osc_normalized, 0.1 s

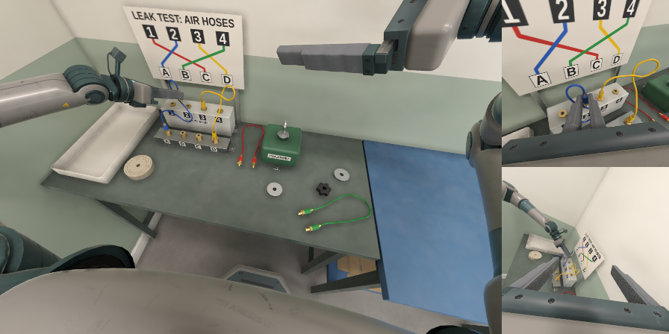R 472 -3 1295, 51 81 -29, 83 -38 41, 128. L 655 387 994, 75 -37 -54, -37 -92 12, 14. Camera 125 16 1396, 57 12 -82, 20 -98 0

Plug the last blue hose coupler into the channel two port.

[0.002, 0.001, -0.001, 0.000, 0.000, 0.000, -1.00, 0.029, -0.008, -0.037, 0.011, -0.032, -0.010, 1.00]
